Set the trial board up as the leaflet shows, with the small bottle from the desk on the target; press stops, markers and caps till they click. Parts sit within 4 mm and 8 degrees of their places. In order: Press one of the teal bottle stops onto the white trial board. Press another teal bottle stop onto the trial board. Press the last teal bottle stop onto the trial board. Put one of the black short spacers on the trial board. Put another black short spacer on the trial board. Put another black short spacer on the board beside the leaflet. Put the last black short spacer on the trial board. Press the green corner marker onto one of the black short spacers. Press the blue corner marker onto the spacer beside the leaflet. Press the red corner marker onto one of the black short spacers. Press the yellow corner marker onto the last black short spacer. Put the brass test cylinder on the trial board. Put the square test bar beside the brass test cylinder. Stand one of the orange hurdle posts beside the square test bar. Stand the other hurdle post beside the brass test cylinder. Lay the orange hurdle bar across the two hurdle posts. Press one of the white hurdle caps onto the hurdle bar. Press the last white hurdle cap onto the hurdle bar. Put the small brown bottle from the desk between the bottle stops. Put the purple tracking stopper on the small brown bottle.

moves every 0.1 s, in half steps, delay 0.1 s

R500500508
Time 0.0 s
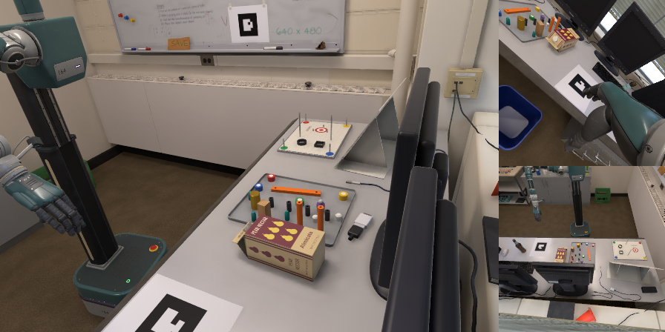C529 R374615407499600501595501469096t515488623i521606624m504606625r487607622l472604602e303502432

hold
Ri501500500r500489501l500498501
Ri502500500m501500500r500458494l502476507
Rm502500500r502436467l506446496
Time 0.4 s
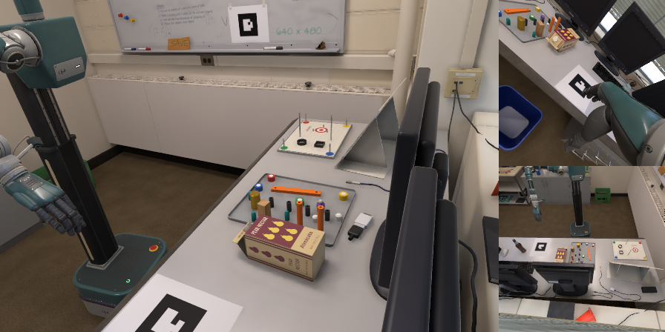C529 R374615407499600501595501469096t515488623i522605624m504606625r487600622l472602603e302503432

Rm502500500r503449447l507439468
Ri501500500r502476456l504462454
Rl502488463
Rl500500483
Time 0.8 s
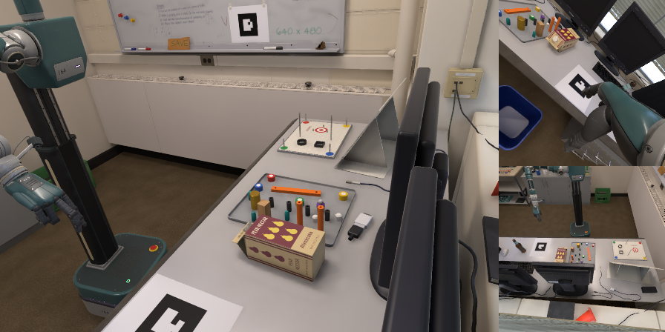C529 R374615407499600501595501469096t515488623i523605624m506606625r490540572l478538570e302503432

Rr500501495l501500494
Rr500500498
R504498508r500500498
R510498510500498498500r500500499
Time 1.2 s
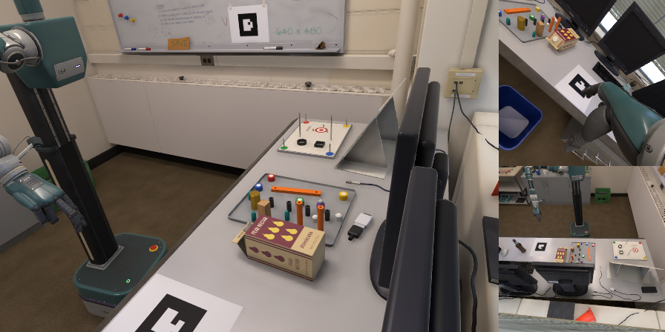C529 R374615407499600501595501469096t515488623i524605624m506606625r490540568l479539560e302503432

R520496513498494496500
R525494515498492494500e464546493
R532490511498492494500e460558493
R534484505496494494500e446572494
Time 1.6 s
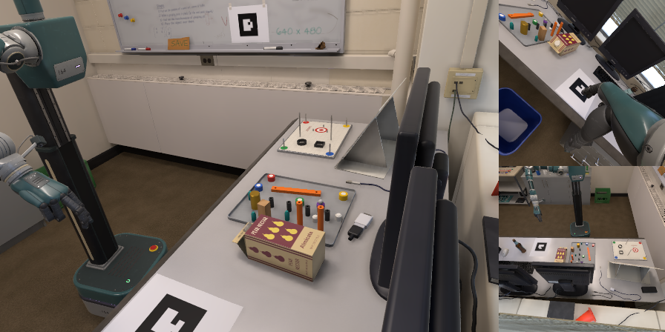C529 R379614408502600500596498473096t515488623i524605624m506606625r490540567l479539559e299507431

R532474497494496492500e442580498
R525466485492498490500e440590502
R515462475492500490500e442596510
R499458460490502492500e441600516
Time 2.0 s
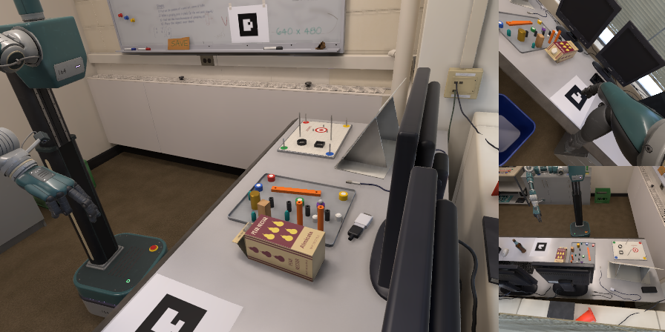C529 R385609406507600497597492476096t515488623i524605624m506606625r490540567l479539559e289521430

R480456449490508494500e445604524
R454460436490512496500e447602532
R436462432492516496500e455602538
R415474429496520500500e460598545
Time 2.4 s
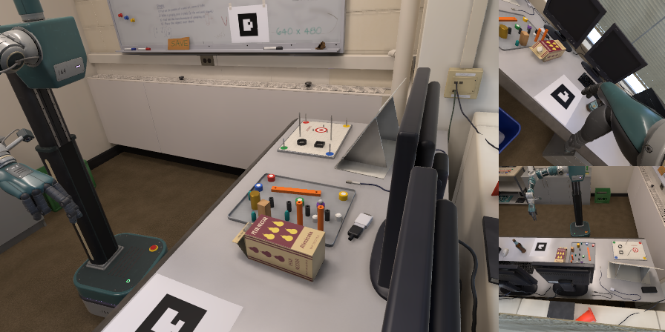C529 R380601394511599490595486471096t515488623i524605624m506606625r490540567l479539559e278542435

R392488434498524502500e464596551
R378502444502526504500e470590555
R368516455506526506500e476582557
R367526469508526508500e482574555
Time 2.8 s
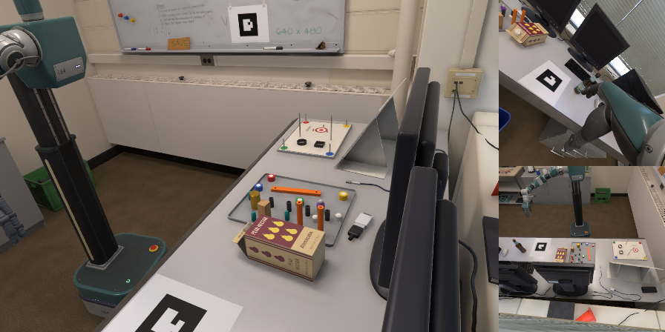C529 R359600381508599489589488456096t515488623i524605624m506606625r490540567l479539559e270561445

R373532483510524508500e486564552
R384534494512520506500e490554548
R400532502512516506500e495542540
R422528507510514506500e499532532
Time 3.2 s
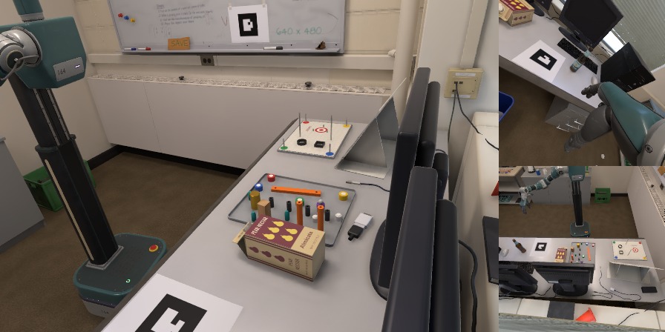C529 R333606377503600495582495442096t515488623i524605624m506606625r490540567l479539559e266575456

R446522508508510504500e499522522
R470512507e502510510
R488504504
R498498502500500502500
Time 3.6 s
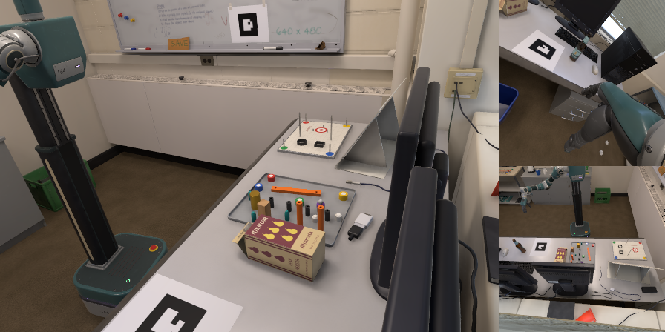C529 R323611378501600500578499438096t515488623i524605624m506606625r490540567l479539559e265580462

R502498502
hold
hold
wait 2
R502498504
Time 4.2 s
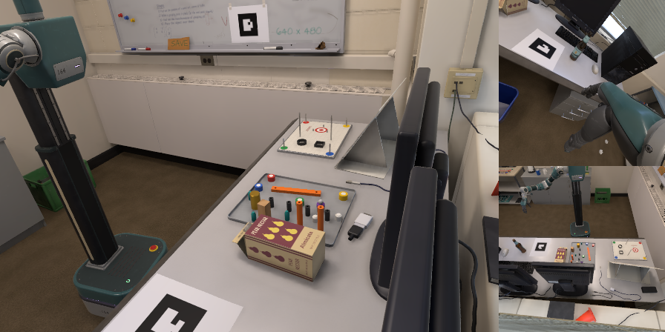C529 R323611378500600500578500438096t515488623i524605624m506606625r490540567l479539559e265580462

hold
R502498504
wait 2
B502503502
B508512507
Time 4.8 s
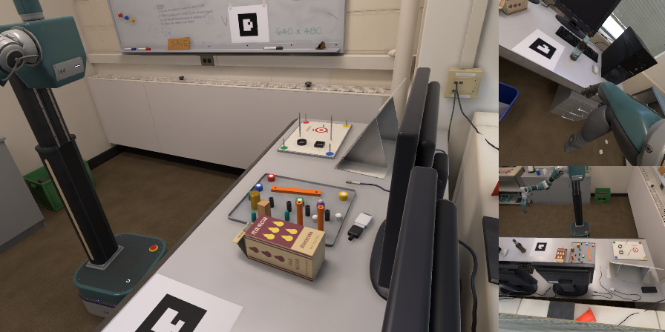C529 R323611379500600500578500438096t515488623i524605624m506606625r490540567l479539559e265580462

B516526515
B524540523
B529550528
B531554531
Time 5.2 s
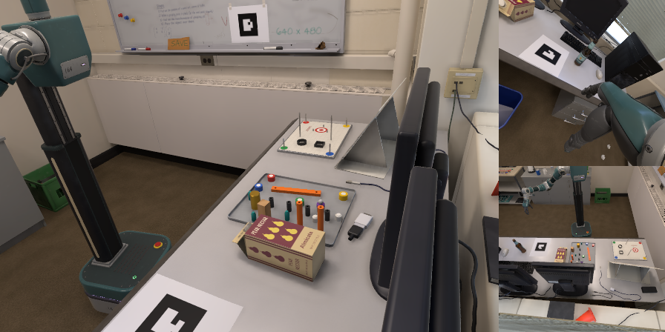C529 R336611385501600500580500440096t515488623i524605624m506606625r490540567l479539559e276580467

R500500502 B531553530
B527547527
B522537521
B514524514
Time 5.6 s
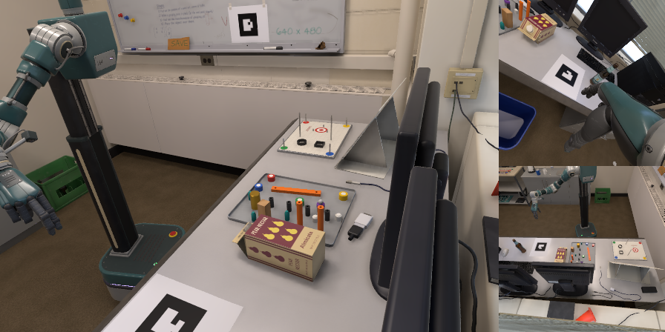C529 R369610406500600500585500447096t515488623i524605624m506606625r490540567l479539559e302580481

hold
B505503502
B511503504
B523508509
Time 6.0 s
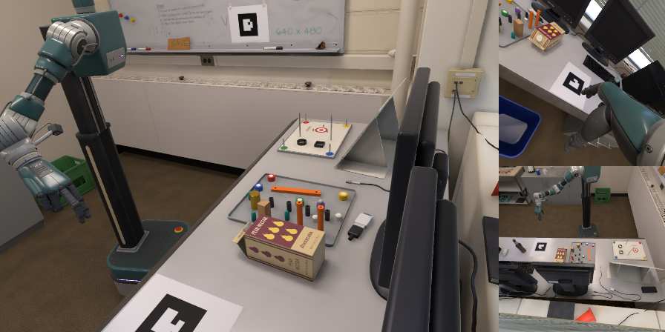C529 R379610412500600500586500449096t515488623i524605624m506606625r490540567l479539559e309580486

B532513513
B541518516
B548521519
B554523522
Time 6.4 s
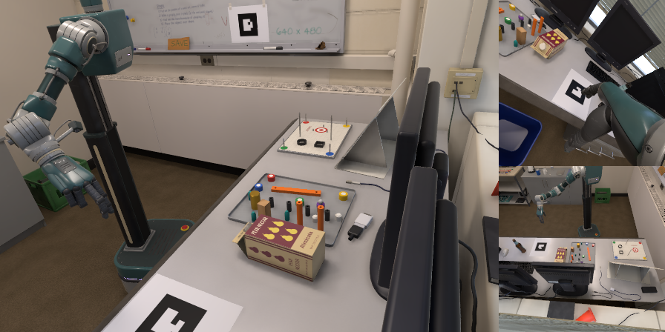C529 R396610416500600500588500452096t515488623i524605624m506606625r490540567l479539559e324580488

B558525524
B561527525
B564528526
B565529526
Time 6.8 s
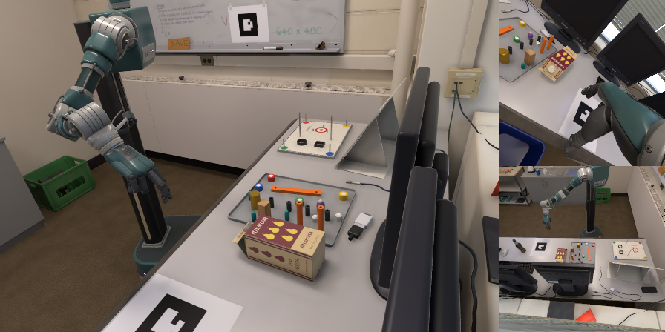C529 R430610426500600500591500458096t515488623i524605624m506606625r490540567l479539559e354580493

B565529526
B564528526
B561526525
B557524523
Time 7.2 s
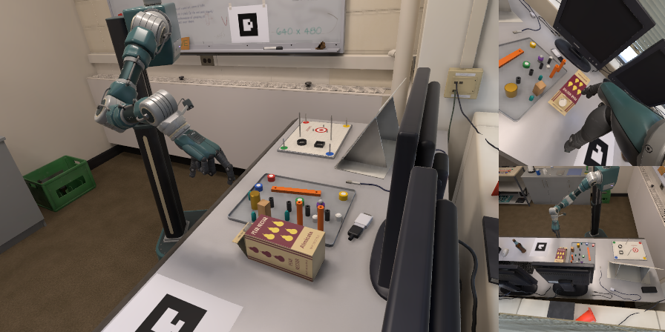C529 R464610439500600500593500463096t515488623i524605624m506606625r490540567l479539559e388580502

B552522521
B546520518
B538517516
R496498502 B530513512
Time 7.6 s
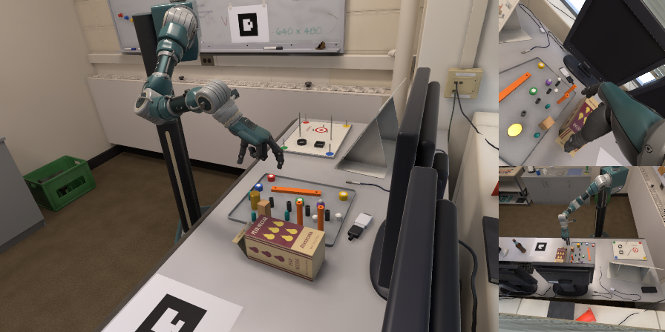C529 R501610454500600500595500470096t515488623i524605624m506606625r490540567l479539559e416580511

B521509509
B512505504
hold
hold
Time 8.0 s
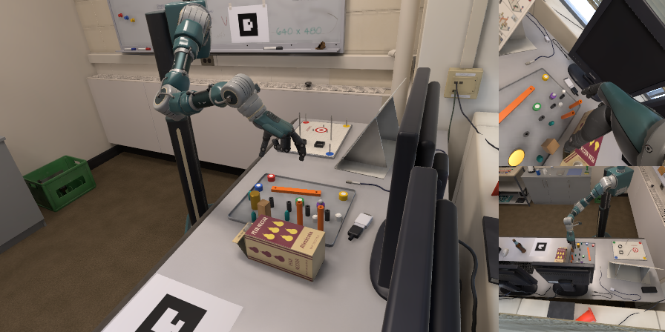C529 R514610461500600500596500473096t515488623i524605624m506606625r490540567l479539559e428580515

hold
hold
hold
hold
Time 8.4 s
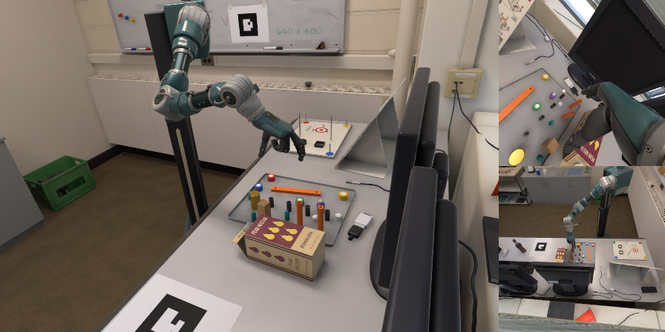C529 R513610461500600500596500472096t515488623i524605624m506606625r490540567l479539559e428580515

hold
hold
hold
R500506502e504506498
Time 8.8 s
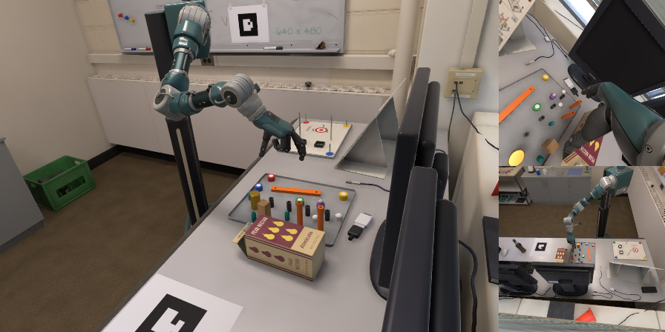C529 R514610461500600500596500473096t515488623i524605624m506606625r490540567l479539559e428580515

R500520502e504522498
R500538502e502538498
R500552502e502548500
R500558502e502550502
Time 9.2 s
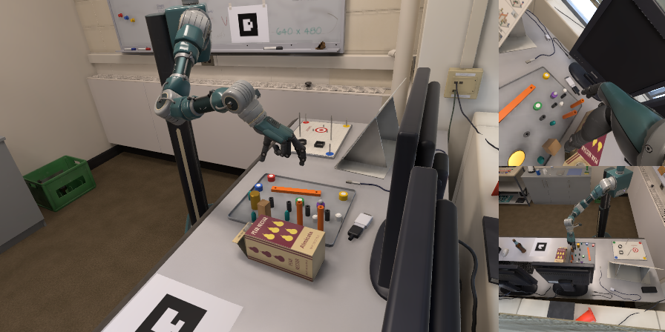C529 R514616461500600500596500473096t515488623i524605624m506606625r490540567l479539559e428584515

R498552504e502548500
R498546504e502546500
R500542502e504544498
R500540502e504542498
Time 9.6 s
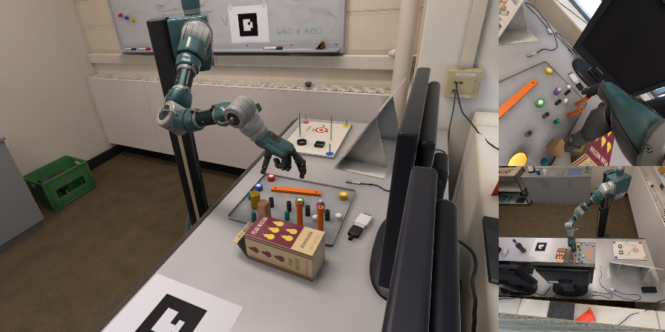C529 R514626461500600500596500473096t515488623i524605624m506606625r490540567l479539559e428594516

R500530502e502538494
Re502524494
hold
hold
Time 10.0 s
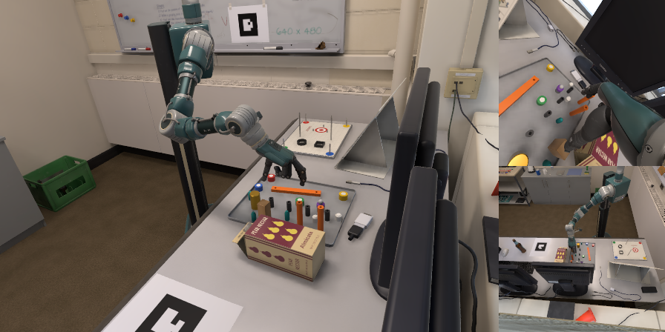C529 R514632461500600500596500473096t515488623i524605624m506606625r490540567l479539559e428602515

hold
hold
hold
R502488500t500505501i500491501m500494500
R504482498t500511501i500486501m500489500
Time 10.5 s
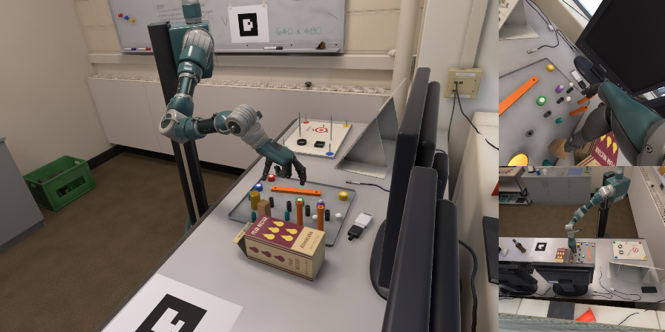C529 R514631461500600500596500473096t515488623i524605624m506606625r490540567l479539559e428601515

R506494496498498500500t500511501i500486500m500488500
R506526496t500512500i500489500m500488500
R504562498t500512500i500488500m500488500
R500588500t500513500i500487500m500488500
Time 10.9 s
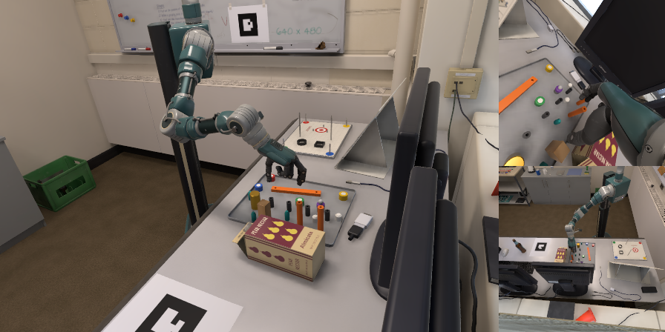C529 R515633460500600500596500474072t515502624i524588625m506591625r490540567l479539559e429601514

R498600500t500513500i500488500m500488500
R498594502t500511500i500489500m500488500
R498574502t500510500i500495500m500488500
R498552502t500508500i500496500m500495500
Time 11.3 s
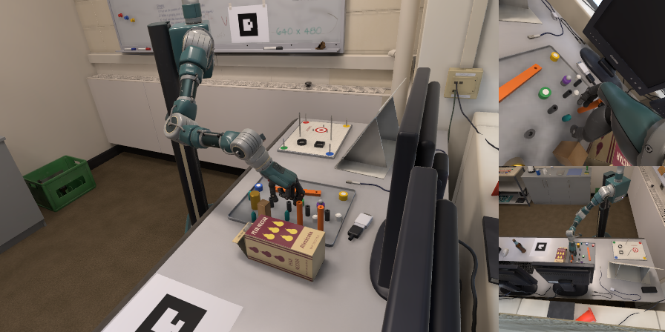C529 R515652460500600500596500473042t515517624i524572625m506576625r490540567l479539559e431606518

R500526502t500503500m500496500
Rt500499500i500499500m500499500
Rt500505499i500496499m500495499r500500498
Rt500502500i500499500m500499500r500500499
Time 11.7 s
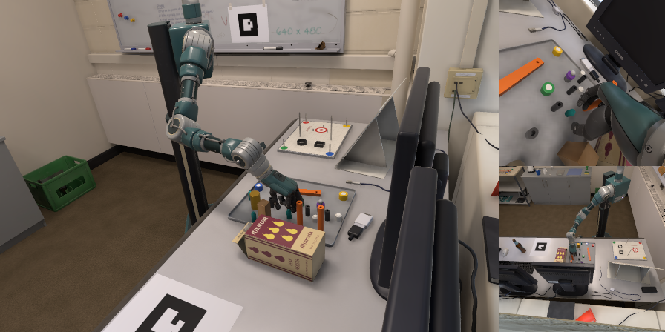C529 R515657460500600500596500474034t515521624i524570625m506571625r490540567l479539559e432608520

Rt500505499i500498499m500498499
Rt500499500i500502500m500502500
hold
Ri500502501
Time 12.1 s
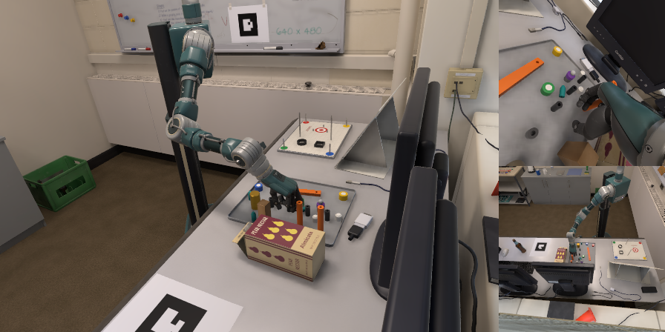C529 R515657460500600500596500473029t515525624i524569625m506569625r490540566l479539559e432608520

R500496502
R502476504500506500500
R506456506498514502500
R510450508496526504500
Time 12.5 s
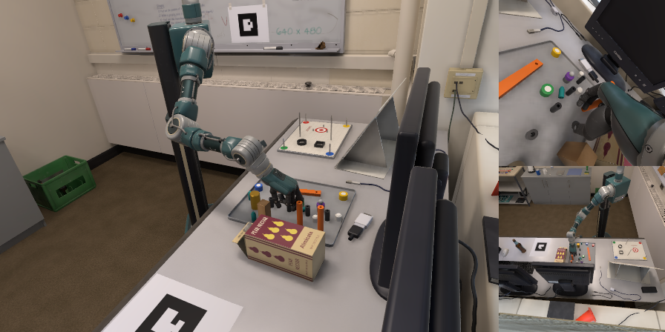C529 R515654460500600500596500471032t515524624i524570626m506570625r490540566l479539559e431608520

R516458513494536504500
R519472515492546506500
R523480515492550508500
R523486515494552508500
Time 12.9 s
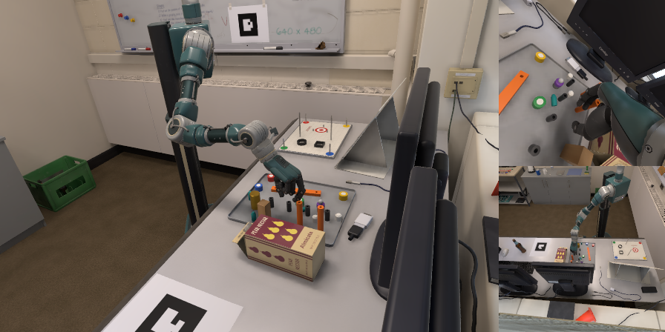C529 R518647462495600496585502447032t515524624i524570626m506570625r490540566l479539559e431609521

R525488515494554508500
R523492515494556510500
R525494515496556512500
R523496515496554512500
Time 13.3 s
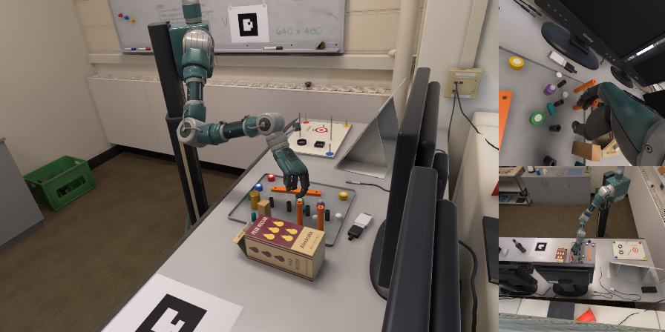C529 R523645464487599495559503420032t515524624i524570626m506570625r490540566l479539559e440613524

R522496513496552510500
R518500511498546508500
R516504511500542508500
R514512509500538508500
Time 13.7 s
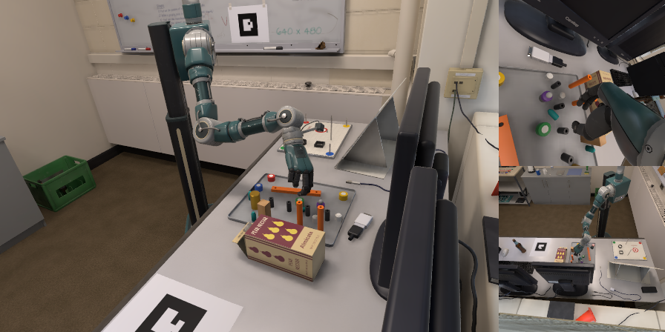C529 R527645467480598499528505404032t515524624i524570626m506570625r490540566l479539559e454614525

R514518509500534508500
R510526508502526506500
R506528506500520504500
R502520504
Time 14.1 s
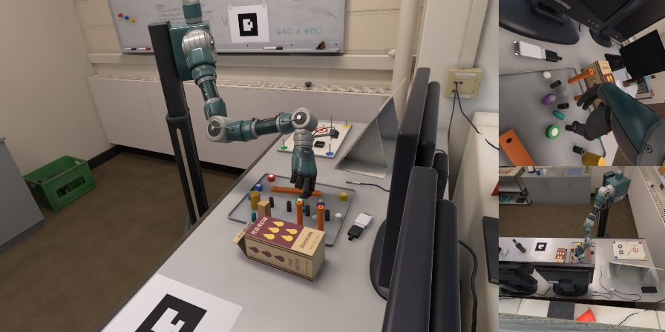C529 R530649468475597504507506400032t515524624i524570626m506570625r490540566l479539559e464613527

hold
R498500502500500500500
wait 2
Rt500499501i500502501m500499500
Rt500491502i499510502m500492496
Rt500479502i496523501m499476477
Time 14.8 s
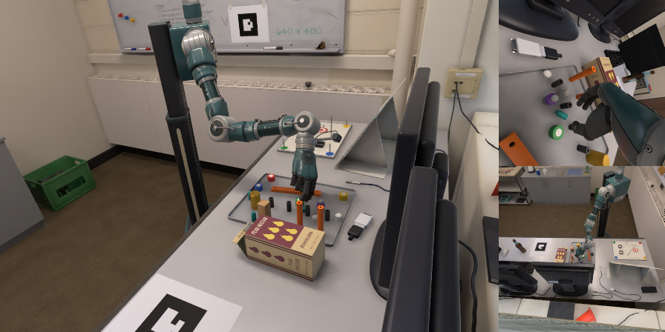C529 R530651469474597504503506400032t515523624i524571626m506570625r490540566l479539559e466614528

Rt500471499i494528498m500476462
Rt500473497i493524496m500485461
Rm501497475
Rm501499490
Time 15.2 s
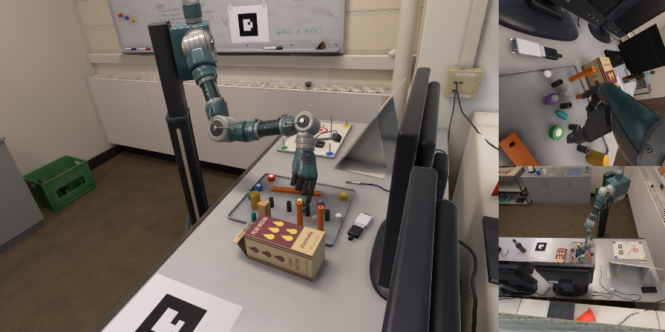C529 R530651469475597504504506400061t515495625i518600625m505544588r490540566l479539559e466614528

Rm500499494
Rm500499496
hold
hold
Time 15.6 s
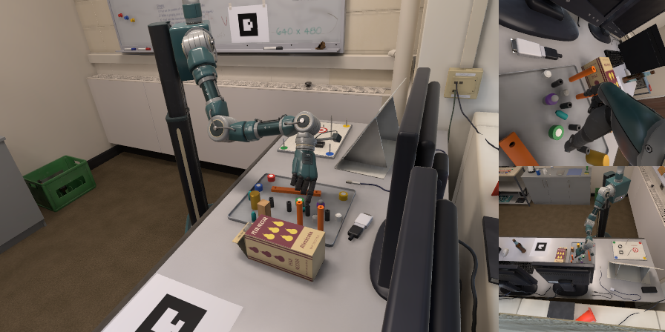C529 R530651469475597504504506400071t515488623i516605624m506544576r490540566l479539559e466614528

hold
Rt500502500i499495501
R498498500502502500500t500507502i499487502
R498498500502504500500t500512501i500483501
R498500500500506502500t500515501i500486501
R498502502500506502500i500489500
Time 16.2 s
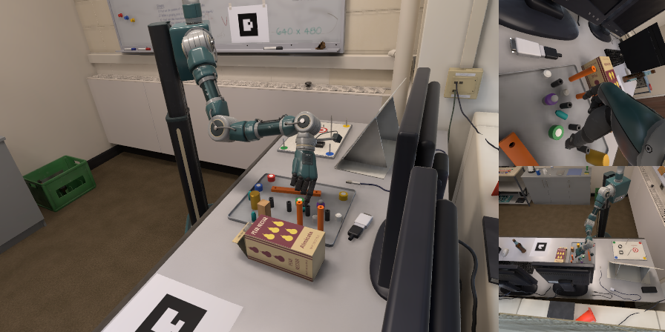C529 R530651468474596506502507400059t515494625i515593626m506544575r490540566l479539559e467613528

R498502502500506502500t500510500i500488500
R498502502502508502500t500511500i500489500
R498502502502508504500t500511500i500488500
R500502502502508504500t500510500i500489500
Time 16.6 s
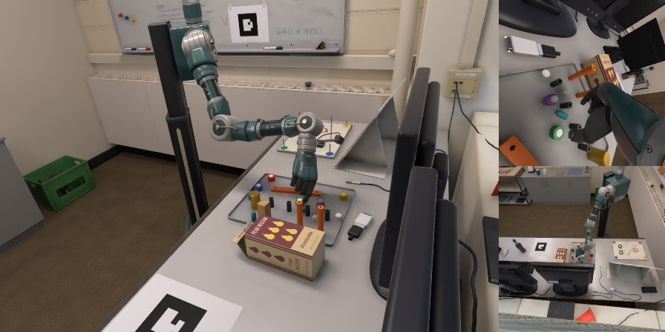C529 R530652468473596507498507400037t515509625i515578626m506544575r490540566l479539559e469613528

R498502502500508504500t500509500i500494500
R498504500500510502500t500509500i500496500
R498504500502510502500t500502499i500495499
R498504500502510504500t501513497i502483496m500500498r500501498l500501499
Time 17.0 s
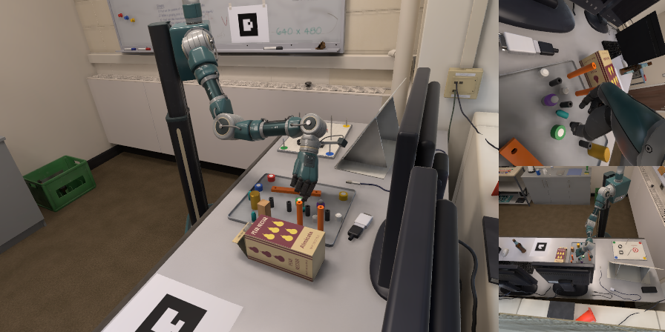C529 R530653468471595510491507401020t515521625i515569626m506543574r490540566l479539559e472612528

R498504502502510504500t500503500i500499500m500501500r500501500l500501500
R498504502502512504500t501509498i501494498m500500499r500500499
R498504502502512504500t500498501i499509502m500500501r500500501l500500501
R498504500502512504500i499506501
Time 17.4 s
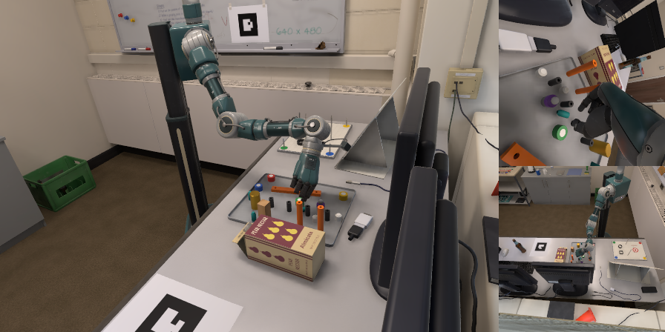C529 R530654468469594513484509402009t515528624i516561624m506544574r490541565l479540559e476610528

R498506500502512504500
R498506500502512504500
R498506502502514506500
R498506502502514506500
